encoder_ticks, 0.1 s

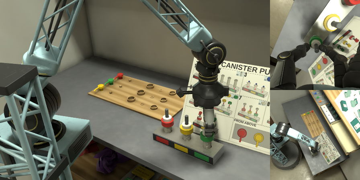R joints 79 24 19 118 -11 39 -68, 314 -494 979, 1 0 -100, 96 27 1, 25, tips 0 -27 177, 30 125 157, 0 21 178, -30 125 157. Torso joints 503. Camera -602 -660 1637, 80 37 -48, 37 -92 -10
2950,2318,2269,3396,1918,2496,1270,25,0,-27,177,30,125,157,0,21,178,-30,125,157,503

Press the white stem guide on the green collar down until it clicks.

2947,2319,2267,3397,1916,2495,1274,37,0,-25,176,30,125,157,0,34,182,-30,126,156,503
